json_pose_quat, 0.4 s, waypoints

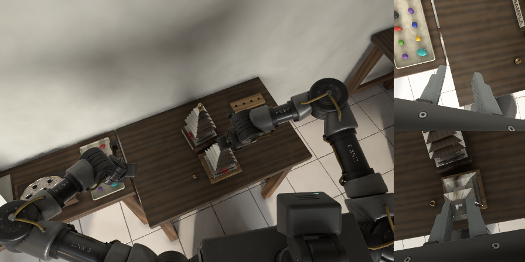R 523 6 1063, 37 9 -93, 24 -97 0, 21. L 476 399 1052, 35 -7 -93, -20 -98 0, 40. Base. Camera 39 190 2095, 47 -6 -88, -17 -99 -2
{"right": {"position": [0.523, 0.006, 1.063], "rotation": [0.024, -0.974, -0.120, -0.192], "gripper": 0.021}, "left": {"position": [0.476, 0.399, 1.052], "rotation": [0.017, 0.978, -0.101, 0.182], "gripper": 0.040}, "base": [0.000, 0.000, 0.000]}

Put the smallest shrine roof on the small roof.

{"right": {"position": [0.543, 0.012, 1.050], "rotation": [0.026, -0.973, -0.125, -0.193], "gripper": 0.000}, "left": {"position": [0.477, 0.399, 1.052], "rotation": [0.014, 0.979, -0.094, 0.181]}}
